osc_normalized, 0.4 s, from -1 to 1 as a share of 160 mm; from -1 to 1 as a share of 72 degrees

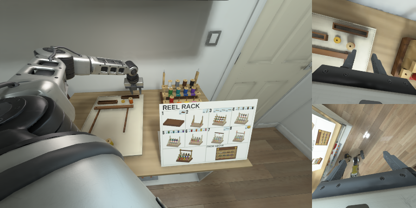R 386 -314 264, 0 0 -100, 0 -100 0, 110. L 464 535 115, 21 20 -96, 70 -72 0, 46. Base. Head 40 43. Camera 103 53 550, 56 47 -68, 64 -77 0

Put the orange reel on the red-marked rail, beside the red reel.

[0.000, 0.000, 0.000, 0.000, 0.000, 0.000, -1.00, -0.156, 0.251, -0.141, -0.016, 0.014, 0.001, 0.17, 0.000, 0.000, 0.000, 0.000, 0.000]
